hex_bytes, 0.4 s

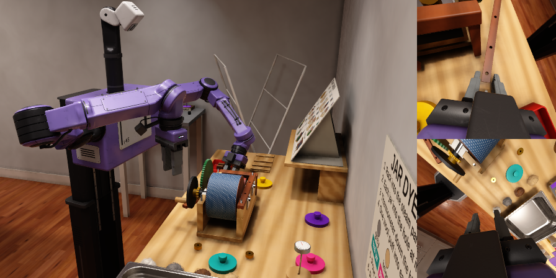R -104 423 993, 0 100 0, 64 0 -77, 34. L 75 674 1443, -39 80 -46, -76 0 65, 29. Base. Camera 695, 0 32 95, 100 0 0

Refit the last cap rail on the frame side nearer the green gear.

800800800800800800A25800800800800800800FFF800800800
